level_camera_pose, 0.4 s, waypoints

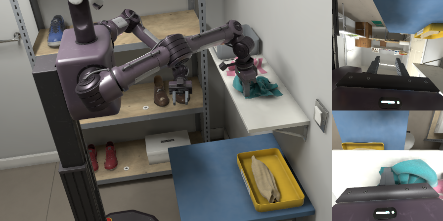R 249 873 1340, 7 100 -1, -20 2 98, 0. L -25 1006 1513, -5 23 -97, 100 1 -5, 45. Base. Camera 1207, -5 57 82, 100 9 0
R562718585507600499480502598000 L494752628495523403600501495045 B500500500

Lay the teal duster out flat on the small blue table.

R562719584507600499480502598017
